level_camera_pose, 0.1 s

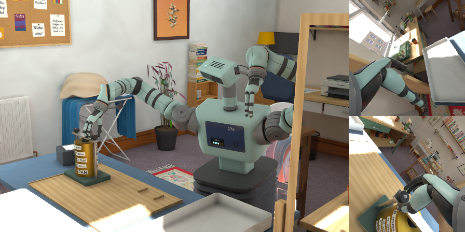R -341 516 1736, 0 100 0, -62 0 -79, 37, tips 11 15 104, 17 65 105, 4 65 105. L 262 324 1405, 1 100 0, 28 0 96, 81, tips 13 10 103, 18 -89 104, 3 -90 105. Base. Camera 1557, 0 24 97, 100 -1 0
R415629684500600500438500421037t500500500i500500500m500500500 L565581601501600500528500596081t500500500i500500500m500500500 B500500500

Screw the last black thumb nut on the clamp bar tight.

R414629684500600500440500420034t501501500i500498500m500499500
